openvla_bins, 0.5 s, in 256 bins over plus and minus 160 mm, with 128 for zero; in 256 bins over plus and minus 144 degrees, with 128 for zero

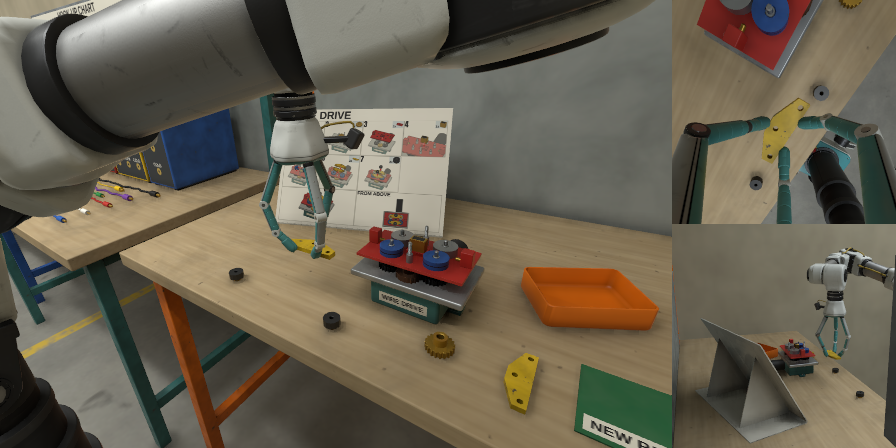R -44 35 579, 6 90 42, -57 38 -73, 39, tips 0 -26 200, 22 13 198, -23 13 199. Base. Camera 1205, -5 -90 -42

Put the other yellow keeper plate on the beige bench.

91 176 147 128 128 128 35 128 128 128 128 128 128 128 128 128 128 128 128
